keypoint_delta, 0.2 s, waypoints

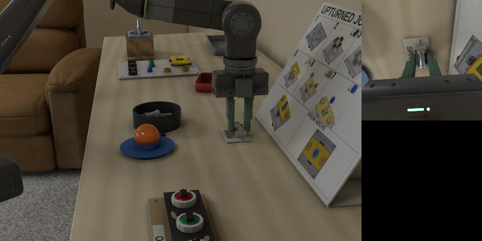R 117 371 947, 0 100 0, 99 0 11, 24. Camera 394, -1 35 94, 100 3 0

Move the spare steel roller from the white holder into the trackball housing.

R500500500524500503476500498
